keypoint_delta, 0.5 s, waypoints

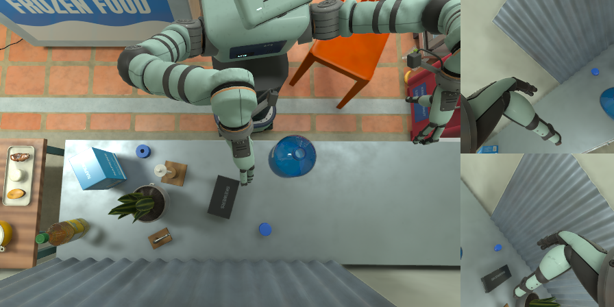R 25 623 62, 0 100 0, 14 0 -99, 81, tips 13 -10 103, 18 89 104, 3 90 105. L 421 620 152, 0 100 0, -14 0 99, 81, tips 13 10 103, 18 -89 104, 3 -90 105. Base. Camera 1941, -1 99 12, 100 1 0

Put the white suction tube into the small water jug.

R478509501502501490499501508t500510501i500490501m500490500 L498499501501501500501500500 B500501500
